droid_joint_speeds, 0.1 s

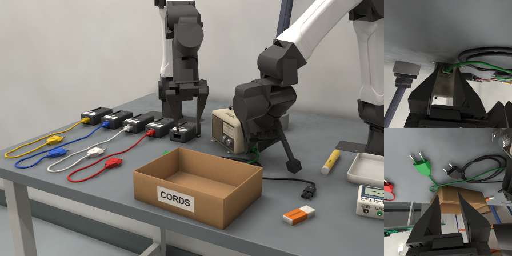R joints 38 1 114 35 92 6, 339 -84 862, 41 27 -87, -53 85 1, 40. L joints 37 16 116 54 42 -96, 244 43 802, -49 -56 -67, 75 -66 0, 34. Camera 1121 368 1169, -83 -46 -32, -49 87 -1

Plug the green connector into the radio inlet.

[0.00, 0.00, 0.00, 0.00, 0.00, 0.00, 0.47, 0.00, 0.00, 0.00, 0.00, 0.00, 0.00, 0.88]
